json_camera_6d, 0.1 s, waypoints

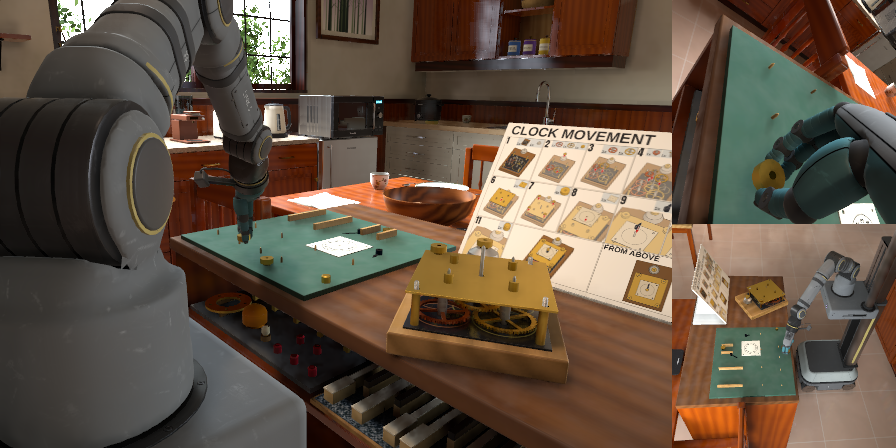R -171 20 936, -2 97 26, -14 -26 96, 16, tips 12 23 104, 21 53 105, 6 50 105. Base. Camera 323, 1 -97 -26
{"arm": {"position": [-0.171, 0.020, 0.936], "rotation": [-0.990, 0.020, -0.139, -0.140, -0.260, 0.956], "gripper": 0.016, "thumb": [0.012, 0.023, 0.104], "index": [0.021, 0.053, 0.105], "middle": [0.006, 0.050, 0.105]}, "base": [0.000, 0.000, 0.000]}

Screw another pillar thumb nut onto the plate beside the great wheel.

{"arm": {"position": [-0.092, 0.016, 0.863], "rotation": [-0.976, 0.040, -0.213, -0.216, -0.256, 0.942], "gripper": 0.002, "thumb": [0.014, 0.038, 0.099], "index": [0.019, 0.045, 0.103], "middle": [0.005, 0.045, 0.103]}, "base": [0.000, 0.000, 0.000]}
